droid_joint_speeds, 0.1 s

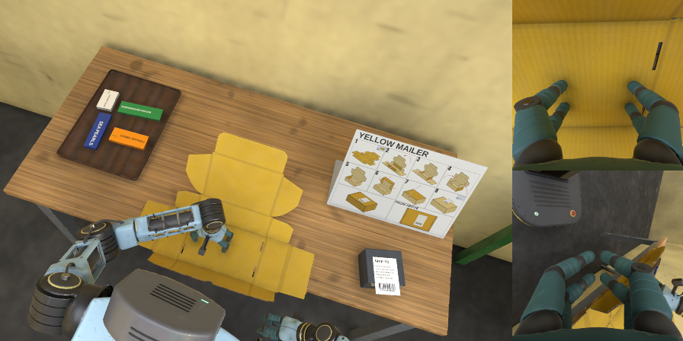R joints 58 91 -117 128 119 -24 -97, 221 -196 828, 1 71 -71, 2 71 71, 7, tips 19 -11 131, 19 11 131, -19 11 131, -19 -11 131. L joints 38 18 -62 92 41 -96 -32, 421 46 816, 0 0 -100, 2 100 0, 82, tips 18 49 131, 19 -49 131, -19 -51 131, -19 50 131. Torso joints 741. Base. Camera 20 -93 2085, 48 6 -88, 30 -95 10

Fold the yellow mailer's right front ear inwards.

[-0.05, -0.50, -0.02, -0.43, 0.16, 0.15, -0.14, 0.94, 0.000, 0.000, 0.000, 0.000, 0.000, 0.000, 0.000, 0.000, 0.000, 0.000, 0.000, 0.000, 0.00, 0.00, 0.00, -0.01, 0.00, 0.00, 0.00, 0.23, 0.000, 0.000, 0.000, 0.000, 0.000, 0.000, 0.000, 0.000, 0.000, 0.000, 0.000, 0.000, -0.001, 0.000, 0.000, 0.00]
